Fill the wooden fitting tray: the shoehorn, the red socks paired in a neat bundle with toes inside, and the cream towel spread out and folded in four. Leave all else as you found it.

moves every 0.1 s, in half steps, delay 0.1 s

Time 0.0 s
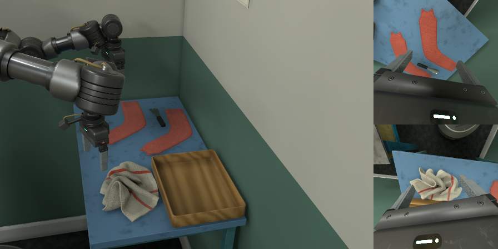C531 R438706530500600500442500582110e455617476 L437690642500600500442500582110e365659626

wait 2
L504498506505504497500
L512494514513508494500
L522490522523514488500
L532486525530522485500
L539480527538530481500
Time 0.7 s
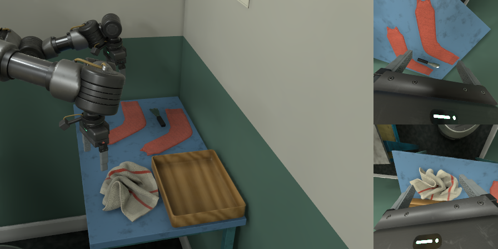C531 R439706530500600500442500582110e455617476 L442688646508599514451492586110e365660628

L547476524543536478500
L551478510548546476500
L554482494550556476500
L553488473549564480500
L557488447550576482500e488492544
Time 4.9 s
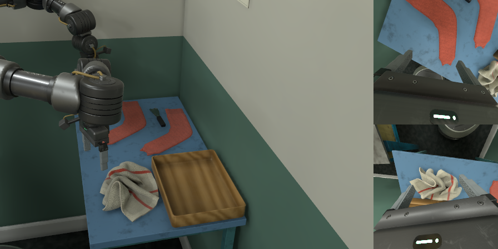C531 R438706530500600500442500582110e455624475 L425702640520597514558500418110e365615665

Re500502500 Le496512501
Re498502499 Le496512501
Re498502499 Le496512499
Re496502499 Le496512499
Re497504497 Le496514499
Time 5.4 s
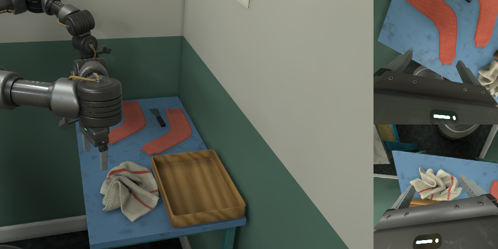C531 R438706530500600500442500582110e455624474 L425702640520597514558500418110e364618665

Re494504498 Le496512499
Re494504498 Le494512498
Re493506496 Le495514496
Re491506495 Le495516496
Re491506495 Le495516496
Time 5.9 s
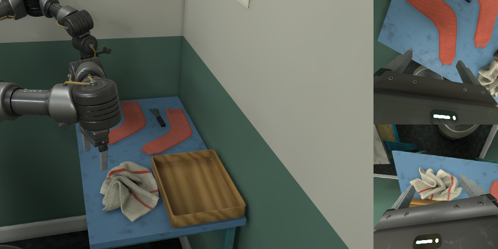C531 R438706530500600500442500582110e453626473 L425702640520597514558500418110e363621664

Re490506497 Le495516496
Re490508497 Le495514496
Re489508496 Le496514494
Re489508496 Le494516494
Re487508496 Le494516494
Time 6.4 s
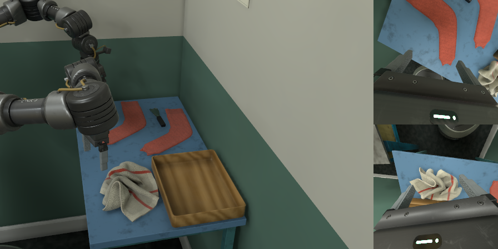C531 R438706530500600500442500582110e451628472 L425702640520597514558500418110e361625663

Re487508496 Le494516492
Re487508496 Le494516492
Re487510496 L500500500e494516492
Re485510495 Le494516492
Re485510495 Le494516492
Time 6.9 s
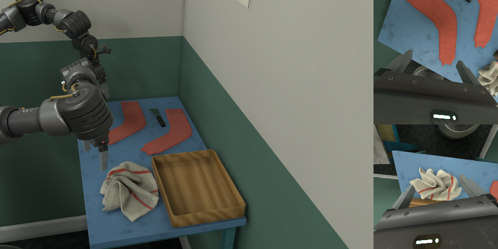C531 R438705530500600500442500582110e447630470 L425702640520597514558500418110e360630661

Re487508496 Le494514492
R500502500e488508498 L500500500e496510492
Re490506499 Le496506492
Re492506499 Le496506492
hold
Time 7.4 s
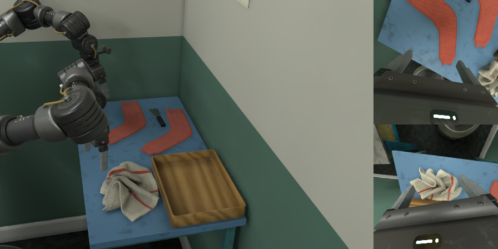C531 R439706530500600500442500582110e444632469 L425702640520597514558500418110e358632659

Re494504500 Le497504495
L500502500
hold
hold
hold
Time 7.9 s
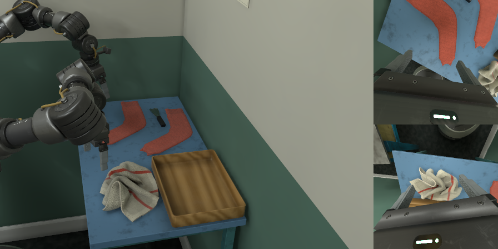C531 R439706530500600500442500582110e443632469 L425702640520597514558500418110e358632659

R503502524500476500500e495478523
R507504549500452500500e489452547
R512502567500436500500e485440565
R515502572500430500500e494456572
R515502572500426500500e502476572
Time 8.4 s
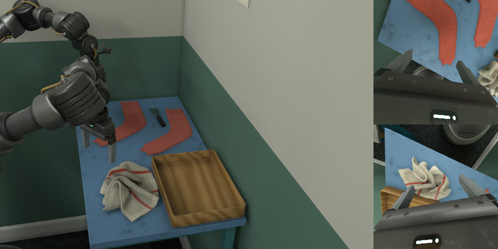C531 R441706542500600500415500552110e441622482 L424702640520597514558500418110e358633659

R515504570500426500500e508490572
R515504570503426499500e505492569
R513504571503426499500
R512502573500426500500
R513502571500426500500
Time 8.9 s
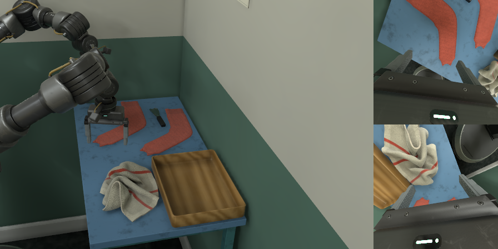C531 R444707560500600500401500488110e442620501 L424702640520597514558500418110e358633659

R512502567500432500500
R511502556503442499500
R506502533503464499500
R503500511
R500500500500498500500
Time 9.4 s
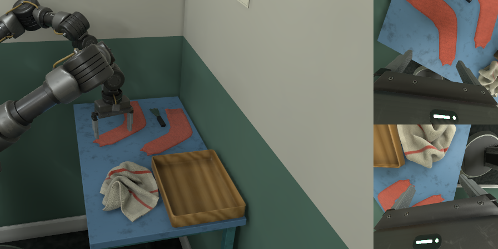C531 R447707572500600500414500450110e442620512 L425702640520597514558500418110e358633659

hold
hold
B500500498
B501500491
B501500480
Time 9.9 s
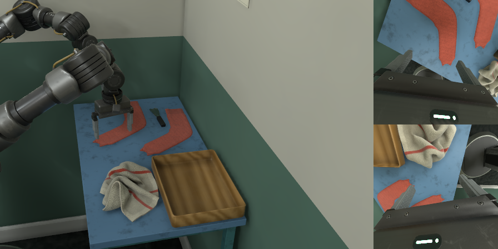C531 R447707571500600500413500450110e441620510 L425702639520597514557500418110e359633658

B501500469
R501500496 L501500496 B502500460
L501498496 B503500452
R500500498 B503500444
R500500498 L500500498 B504500437
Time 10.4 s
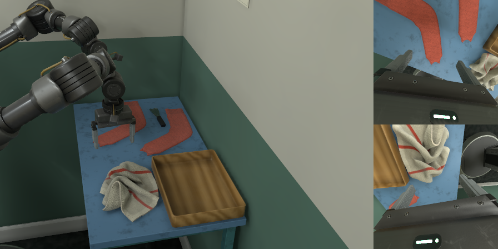C531 R451708546500600500406500467110e435620491 L442702618522597510541500409110e378633650

B504500430
R500500498500502500500 L500500496 B504500425
B504500423
R498500498 B505500422
B505500421
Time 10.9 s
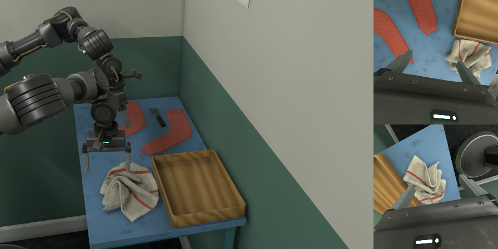C531 R448708511500600500400500493110e417620460 L458702583524597504516500401110e407633628

B505500421
B504500423
B504500427
B504500430
B504500438
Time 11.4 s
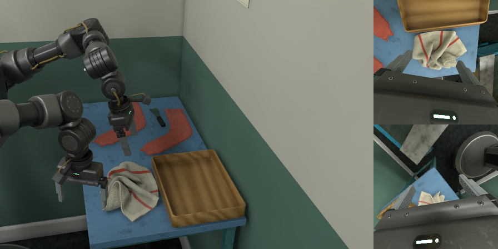C531 R435708476500600500402500522110e391620435 L465702541524597497488500401110e428633600

B503500444
R501498502 L501500502 B503500453
B502500462
L500500504 B502500472
R500500504 B501500482
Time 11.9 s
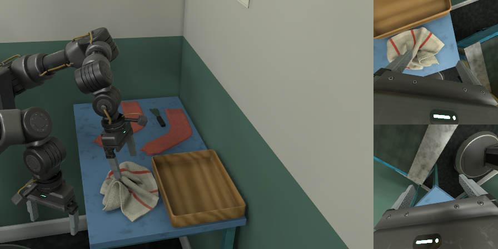C531 R423707456500600500408500538110e373620424 L463702515523597493471500404110e437633580

B501500491
R502500503500498500500 L501500504 B507500498
B520500501
L504502499 B535500500
B547500499
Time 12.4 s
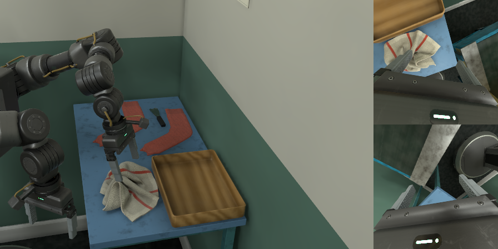C531 R429707454501600500408501538110e379620421 L470702513524597492470500405110e446633577

B553500499
B555500499
B551500499
B540500499
B526500499
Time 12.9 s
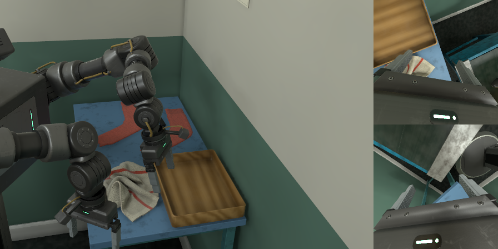C531 R457708445500600500408499538110e405620413 L498703504523597493470500405110e471633568

B512500500
B502500505
B500500515
B501500527
R505502504 L505502504 B502500537
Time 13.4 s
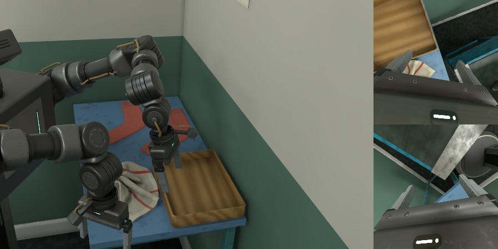C531 R462707448500600500406500535110e412620413 L500702508524597494473500404110e473633572

B502500545
L500500504 B503500553
R499498503 B503500559
B503500566
B504500571
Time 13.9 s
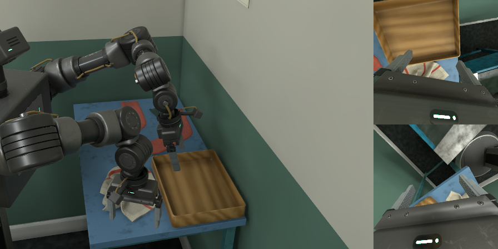C531 R479708471500600500401500515110e438620428 L505702539524597498494500400110e465633595

L501500502 B504500576
R499498503 B504500580
L499498502 B504500581
B505500580
R500500500 B505500578
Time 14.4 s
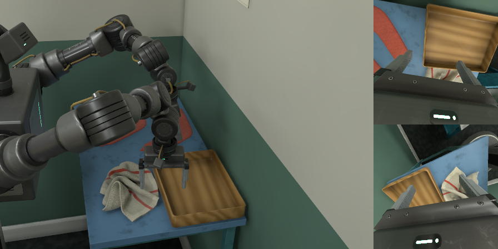C531 R495707510500600500401500485110e468620456 L499702582524597506523500403110e444633624

B504500577
B504500573
B504500567
R498498498 B503500561
B502500554
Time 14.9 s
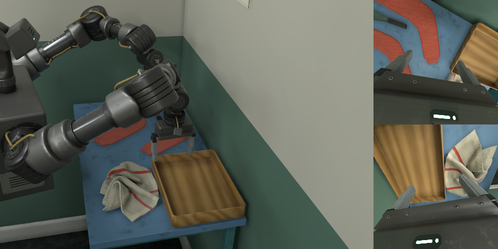C531 R498708550500600500409500458110e487620488 L482702621521597512550500413110e420633644

B502500546
B502500536
R501500498 L501500498 B502500526
R501500496 L503500497 B501500516
L504500495 B501500507
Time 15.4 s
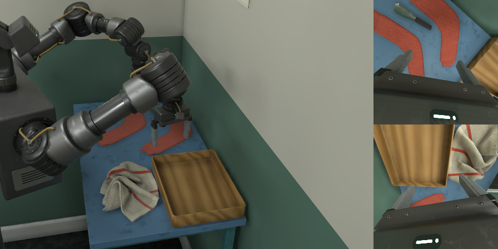C531 R496707565500600500414500448110e492620504 L473702633520597514559500419110e406633650

hold
hold
R500500500
hold
hold
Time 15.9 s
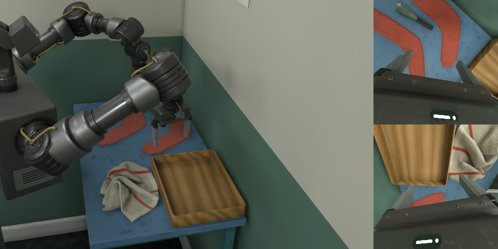C531 R497707565500600500414500448110e493620505 L473702633520597514559500419110e406633650

hold
E508498
E527494
E548490
E554489
E541492
hold
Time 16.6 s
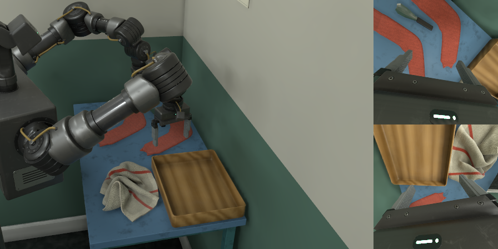C531 R497707565500600500414500448110e493620504 L473702633520597514559500419110e406633650

hold
hold
hold
hold
hold
R495506535503502502460 L479504529501506506460e481486512
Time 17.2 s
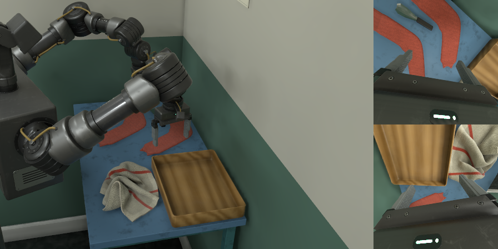C531 R497707565500600500414500448110e493620504 L473702633520597514559500419110e406633650

R490512572510504504460 L456508562505512510460e460468522
R485516606513506506460 L437510593508516514460e446454525
R482518626515508507460 L429512606507520519500e441448519
R482520630515508507460 L425512609509520520460e445464524
R484520631516506508471 L425512609509520520460e452486531
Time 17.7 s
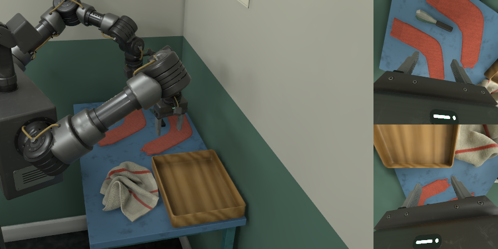C531 R493711591495599510412500453059e492627522 L458705655509598518546512412066e394623656

R484522634517506506500 L424514610511520521470e456498536
R483522636519508507500 L423514612511520521500e457500534
R483524633517508506500 L423512612509520520500e461502532
R482528630517508506500 L426512607509520520500e463504529
R484534631517508506500 L435510596508518517500e469504523
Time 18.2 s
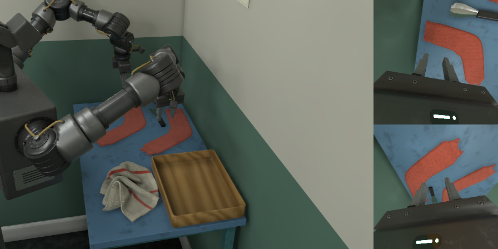C531 R489718625490596525409501459044e486638545 L439709683496597526526526407036e383623665

R485538630519508507500 L448508576508516514500
R484542627519508507500 L470504545
R485542621517508506500
R488536601513506506500 L500500500502500501500
R492528580511506505500
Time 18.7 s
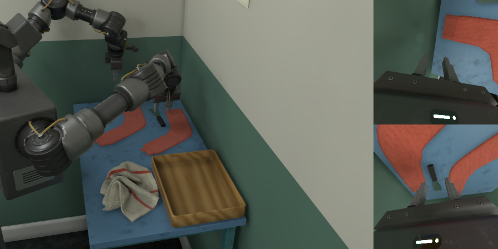C531 R485728655485591538407499465044e471657568 L432710694492595529517530406036e380624668

R496516547
hold
hold
hold
hold
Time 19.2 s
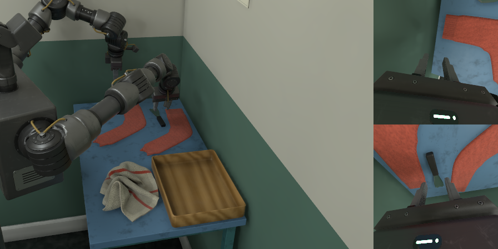C531 R484730661485590541406499466044e465663573 L432710694491595530517531406036e380624667

R497524508501500498500
R494548513
R493560515
R499554513
R497548508
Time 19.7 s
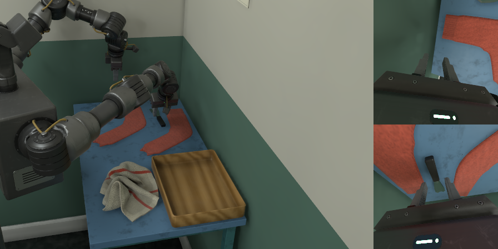C531 R483740664485590541406500466044e461672576 L432710694491595530517531406036e380624667

R498540503
R500522500
hold
hold
R500500500
hold
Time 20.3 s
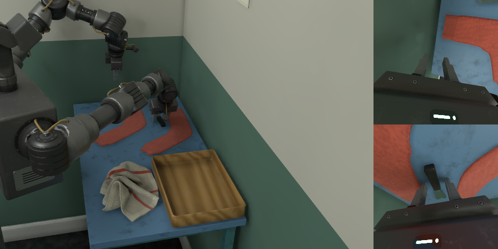C531 R483746665485590541406500466044e460676577 L432710694491595530517531406036e380624667

hold
R500500500500500500460
R500500500500500500460
R500500500500500500460e509492494
R501500498500500500465e510492495
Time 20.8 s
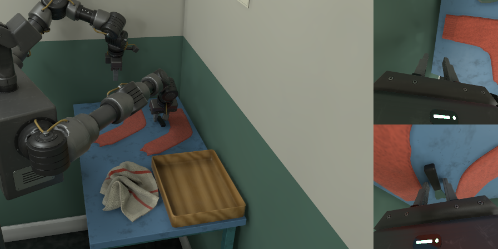C531 R483746665485590541406500466021e460676577 L432710694491595530517531406036e380624667

Re507496497
hold
hold
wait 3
R497474501
R497444501
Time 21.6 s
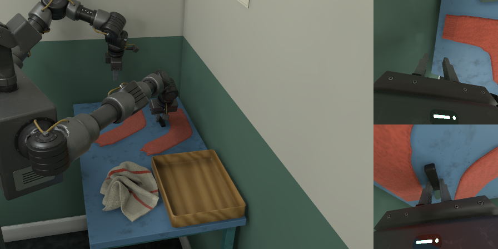C531 R483745665485590541406500466019e461674577 L432710694491595530517531406036e380624667

R499408497
R500392488502500501500
R508406458502502501500
R514432426e593426419
R519458394499500502500e618458392
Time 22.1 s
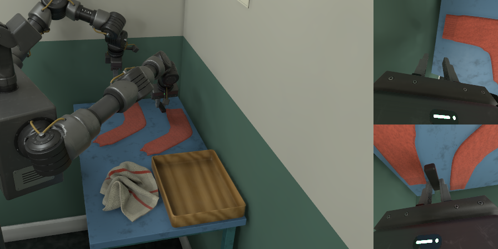C531 R484724659486590542405501467019e473655566 L431710694492595529517530406036e380624667

R523480373499500502500
R526496358
R525502355499502502500
R525504355
R525504355e561500359
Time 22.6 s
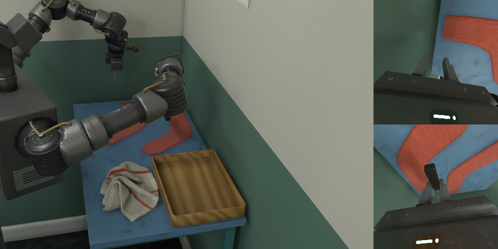C531 R490719626487589543405501468019e500653531 L432710694491595529517531406036e380624667

R525504355
R526504353499502502500
R527504356
R527506356497502501500e513506359
R524506357497502501500e502506357
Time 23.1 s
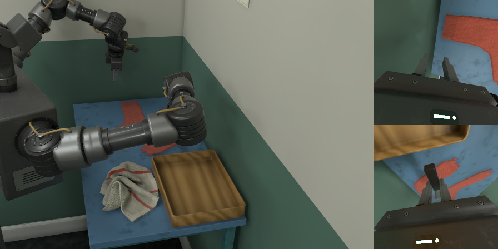C531 R497720590487589543405501470019e508654495 L432710694491595530517531406036e380624667

R524504357e491510360
R524504357499502502500e481516361
R526504358e470516363
R525504355499502502500
R525504355499502502500
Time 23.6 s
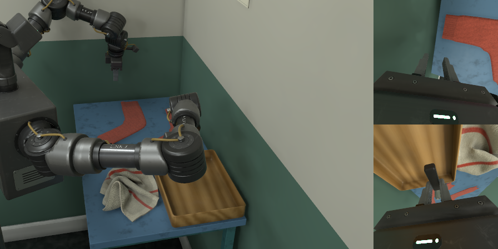C531 R503720553488589543404501471019e502658459 L432710694491595529517531406036e380624667

R523512361499502502500e446526383
R523526370499502502500e444530397
R517552405
R510582447
R504592479
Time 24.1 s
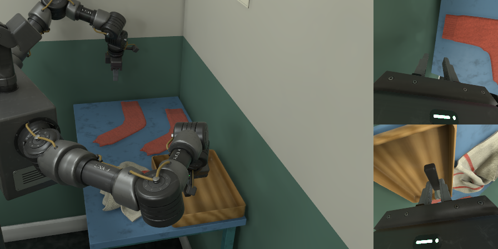C531 R509727523488589543404501472019e491666437 L431710694492595530517531406036e380624667

R501584494
R500562500
R500544500
R500524500
R500510500
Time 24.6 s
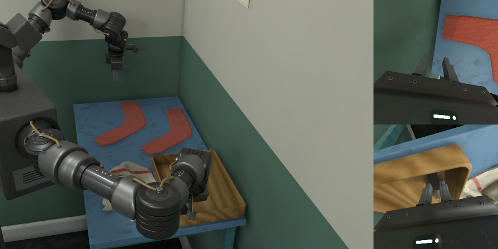C531 R509744521488589543404500472019e492671437 L432710694491595530517531406036e380624667

hold
hold
R500500500
hold
hold
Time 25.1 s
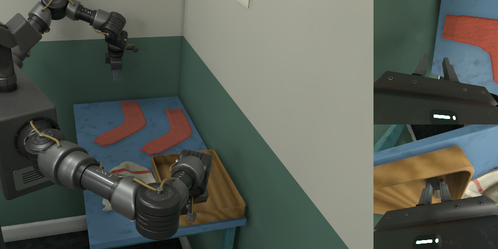C531 R509744521488589543404500472019e492671437 L432710694491595530517531406036e380624667

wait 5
R500500500500500500515
hold
hold
hold
hold
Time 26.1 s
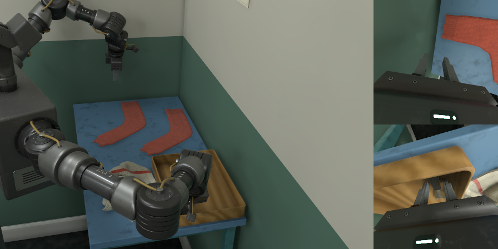C531 R509744522488590543404500472034e492671437 L432710694491595530517531406036e380624667

hold
R497474505497496498500 L530506498497500493500
R495446511495492497503 L564514493494500487500
R492414524492486495503 L596524490490502482500
R487400536490482494503 L615528490488502478500
R475414567488480493500 L626530487485502474500e557560496
